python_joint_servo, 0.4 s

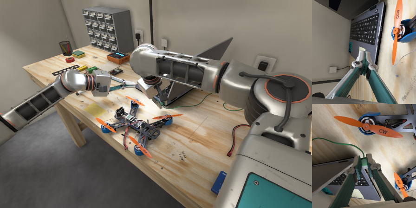R joints 129 39 -108 91 118 -102 53, 709 -318 66, 33 -21 -92, -42 84 -35, 14. L joints 96 -5 -67 39 -89 44 -141, 834 -190 93, 40 -83 -37, -16 34 -93, 0. Torso joints 180. Camera 168 -259 504, 77 -5 -63, -9 -100 -3
right.servo_j([2.248, 0.682, -1.893, 1.589, 2.051, -1.772, 0.926])
right.gripper.move(0.014)
left.servo_j([1.673, -0.091, -1.168, 0.687, -1.550, 0.767, -2.455])
left.gripper.move(0.000)
torso.move(0.180)

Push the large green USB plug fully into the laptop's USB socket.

right.servo_j([2.231, 0.498, -1.966, 1.295, 2.218, -1.739, 1.440])
right.gripper.move(0.000)
left.servo_j([1.672, -0.091, -1.167, 0.685, -1.549, 0.768, -2.457])
